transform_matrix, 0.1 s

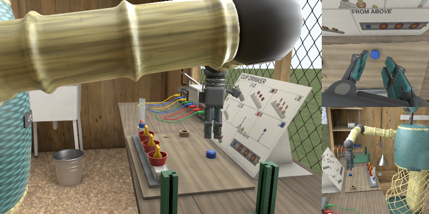R 709 192 102, 0 0 -100, -31 -95 0, 46. Base. Camera 368 -652 374, 19 96 -21, 98 -19 1
matrix: 0.952 -0.306 -0.005 0.709 -0.306 -0.952 -0.001 0.192 -0.004 0.003 -1.000 0.102; gripper: 0.046
base: 0.000 0.000 0.000

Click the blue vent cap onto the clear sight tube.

matrix: 0.952 -0.306 -0.002 0.709 -0.306 -0.952 -0.001 0.192 -0.001 0.001 -1.000 0.077
